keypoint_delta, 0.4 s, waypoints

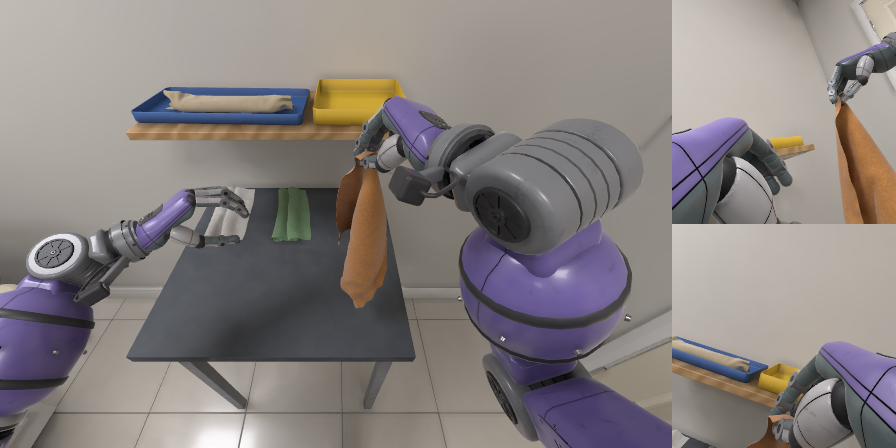R 40 188 319, -42 76 50, -1 -55 83, 0, tips 15 46 122, 22 56 125, 4 54 124, -13 51 122. L -173 318 317, 79 54 27, -37 79 -50, 35, tips 15 -22 124, 21 -72 125, 4 -72 125, -13 -73 122. Base. Head 0 45. Camera 561, 0 70 71, 100 0 0

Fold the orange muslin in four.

R500500500500502496500498504t502514494i498487495m501497498r500500500 L522530491526469504499465526t500500500m500500500r500500500 B500500500
